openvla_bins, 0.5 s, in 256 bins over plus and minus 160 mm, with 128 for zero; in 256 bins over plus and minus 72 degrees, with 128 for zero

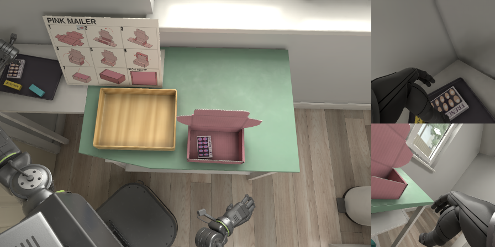R 194 284 938, 29 -10 95, 79 -53 -29, 55, tips 13 6 104, 17 73 105, 4 74 106, -11 74 102, -23 74 92. L -760 -260 1108, -6 11 99, 100 7 5, 68, tips 12 1 105, 20 -80 105, 5 -80 105, -8 -33 56, -18 -33 50. Base. Camera 1829, 0 -28 -96

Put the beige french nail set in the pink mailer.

128 128 128 128 128 128 172 128 128 128 128 128 128 128 128 128 128 128 128 128 128 128 129 136 156 128 135 126 183 128 124 128 128 131 128 128 130 128 128 128 128 128 128 128 128 128 128
